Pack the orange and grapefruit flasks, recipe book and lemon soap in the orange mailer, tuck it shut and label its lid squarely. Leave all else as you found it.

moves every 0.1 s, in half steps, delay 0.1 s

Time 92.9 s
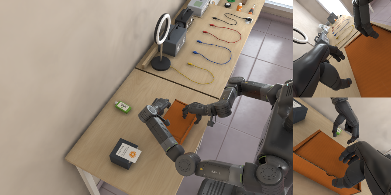C551 R550799457474596508414473544049t515504624i521569625m504569625r487569621l473571609e623788503 L515799468508595530447529421056t515489624i524419625m507417625r490459566l479460559e539773376

R502438526522446500500t500514500 L466454425512442501500i500498500
R501460538522442500500t500515500e563444562 L465468414512438501500e492530367
R501474542521442498500t500507499i500497499m500498499e574448557 L470476414513440500500
R501486546521442498500t500502500i500501500m500500499e577452548 L471486414514440502500
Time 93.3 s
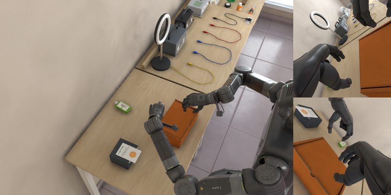C551 R550788462471595513405470505033t515520625i521569625m504569625r487570621l473572609e630777513 L507791454494593537481535408057t515489624i524417625m507417625r490459566l479460559e535779353

R500490545521442498500t500502500i500501500 L473494413516440501500
R499498546521442496500t501512498i500496500m500498500 L474504410516440501500
R497502547520442494500t500501500i500500501m500500501 L474510410518440500500
R494508550520442494500t500502500i500499500 L469518408519440502500
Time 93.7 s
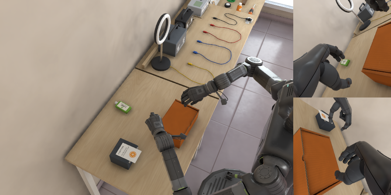C551 R549786471468594514410475463025t516527623i521566625m504568625r487570621l473572609e644768521 L501790436476588541519545413057t515489624i524417625m507417625r490459566l479460559e540784329

R493512556520442494500t499497501i500503500 L466524407520442503500e565558438
R487522567520442494500 L458534405522442507500
R483530576520444494500 L452544406522442509500
R483530572517450498500 L451552413523442510500
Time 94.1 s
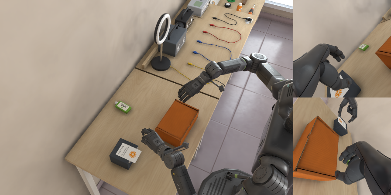C551 R547790484467593514431486429029t515525624i521569625m504569625r487570621l473572609e649763524 L493795418457581540548558434057t515489624i524417625m507417625r490459566l479460559e552794315

R485526559513460498500 L452558424526444511500
R492518538509476500500 L465560446521452510500
R497506515 L481556472513464504500
L495536491505480502500
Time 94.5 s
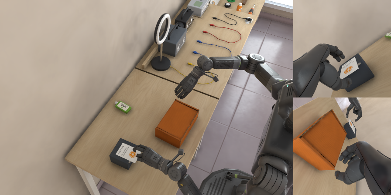C551 R544795494464593513449493414029t515525624i521569625m504569625r487570621l473572609e646764523 L484805404439572534561570463057t515489624i524417625m507417625r490459566l479460559e572812318

R502496499502498499500 L499518498
hold
R501498497500500500500 L499500498
hold
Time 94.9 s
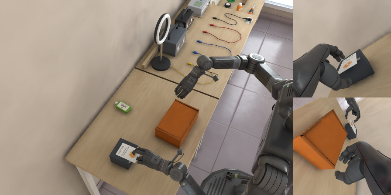C551 R544795495465593513450493413029t515525624i521569625m504569625r487570621l473572609e645764523 L483809404437571532563571468057t515489624i524417625m507417625r490459566l479460559e578817324

hold
L495502503t500496500i500504500m500503500
L486504507t500495500i500506500m500505500
L478504509t500495500
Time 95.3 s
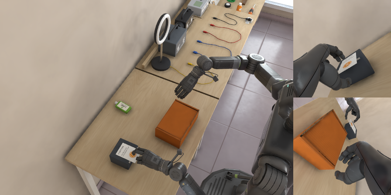C551 R544795494464592513450493414029t515525624i521569625m504569625r487570621l473572609e645764523 L482810404437571532563570468053t516487624i524419625m507419625r490459566l479460559e578817324

L474502511t499496500i500505500m500505500
L477502512t499496500i500504500m500505500
L480500510i500504500m500504500
L491498505t500497500i500504500m500504500
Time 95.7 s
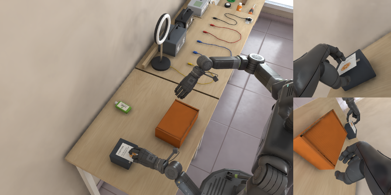C551 R544795494464593513450493414029t515525624i521569625m504569625r487570621l473572609e645764523 L477811406437571532563570468041t515482624i524426625m507425625r490459566l479460559e574817328

L497494499t500497500i500504500m500504500
L502492499t500497500i500504500m500504500
L501490497t500497500i500504500m500504500
L501490497t500497500i500504500m500504500
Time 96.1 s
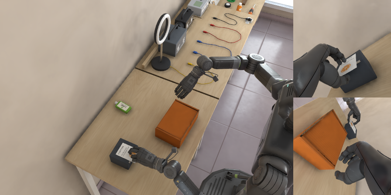C551 R544795494464593513450493414029t515525624i521569625m504569625r487570621l473572609e645764523 L476810407437571532563570468033t515478624i524431625m506430625r490459566l479460559e573816328

L501490497t500497500i500504500m500504500
L502490499t500497500i500504500m500504500
Lt500497500i500504500m500504500
L504494498t500496500i500504500m500504500
